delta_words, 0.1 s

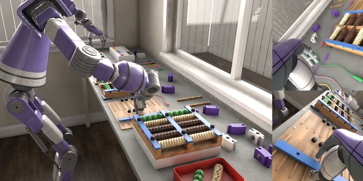R 11 591 1105, 0 100 0, -32 0 95, 18, tips 15 24 124, 16 71 126, 6 43 74, -10 40 66. L -265 415 1750, 0 100 0, -98 0 20, 61, tips 15 -9 124, 21 -85 125, 4 -85 125, -12 -85 122. Base. Camera 611, 0 39 92, 100 1 0

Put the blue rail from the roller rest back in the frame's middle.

R down 5 tipaway 0 close 6t499504500i499495500m500500500r500500500 L right 0 open 1t500501500i500500500m500499499r500501501
